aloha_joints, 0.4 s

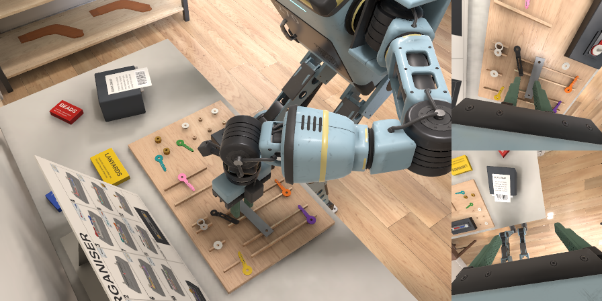R joints 161 48 -94 103 122 -108 59, 438 -249 340, 0 0 -100, 0 -100 0, 110. L joints 130 57 -102 101 94 -85 -40, 524 330 73, 0 0 -100, -99 -12 0, 27. Torso joints 332. Base. Camera 800 732 860, -33 -54 -78, -84 55 -3
[2.275, 1.002, -1.773, 1.759, 1.636, -1.476, -0.702, 0.25, 2.812, 0.844, -1.638, 1.792, 2.124, -1.890, 1.023, 1.00, 0.332, 0.000, 0.000, 0.000]

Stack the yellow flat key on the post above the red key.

[2.236, 1.003, -1.773, 1.457, 1.638, -1.469, -0.948, 0.25, 2.805, 0.847, -1.642, 1.797, 2.121, -1.885, 1.023, 1.00, 0.335, 0.000, 0.000, 0.000]
